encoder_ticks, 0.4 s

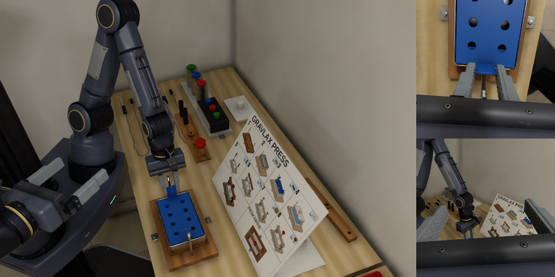R joints -16 -6 -33 102 62 94 66, 357 -175 497, 14 99 -7, 97 -13 19, 110. L joints -9 20 1 132 -30 25 -13, 352 135 107, 14 -16 -98, -76 -65 0, 29. Torso joints 579. Base. Camera 774 -526 993, -30 68 -67, 93 36 -5
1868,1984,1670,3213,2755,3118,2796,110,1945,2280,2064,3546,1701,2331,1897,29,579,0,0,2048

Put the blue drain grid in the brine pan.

1868,1984,1670,3213,2755,3118,2796,110,1941,2300,2049,3551,1684,2304,1910,0,579,0,0,2048
